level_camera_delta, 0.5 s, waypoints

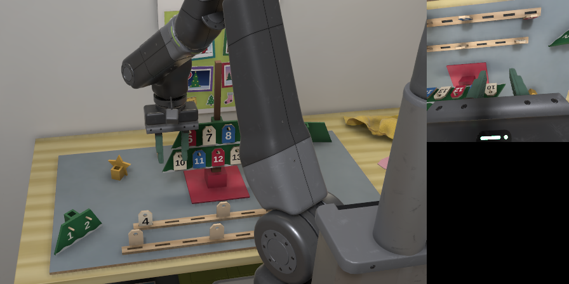R -81 667 1011, 1 100 -2, -98 1 -19, 42. Base. Camera 838, 1 53 85, 100 -1 0

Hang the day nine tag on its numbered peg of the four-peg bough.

R422597406462500493499
